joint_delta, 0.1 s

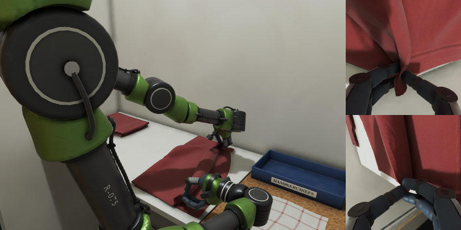R joints -6 9 79 94 -104 90, 435 36 50, -29 76 -58, 18 -55 -82, 0, tips 0 -5 141, 12 7 144, -12 5 144. L joints -7 54 18 -66 -79 -54, 781 294 39, 31 37 -87, -11 93 36, 0, tips 0 5 142, 12 -9 145, -12 -10 145. Torso joints 597. Base. Camera 48 -574 588, 46 82 -34, 87 -49 -1

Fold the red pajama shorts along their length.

R502501496499498497500t500521486i500480490m500483490 L501487525504502488500t500492496i500508496m500509496 B500500500
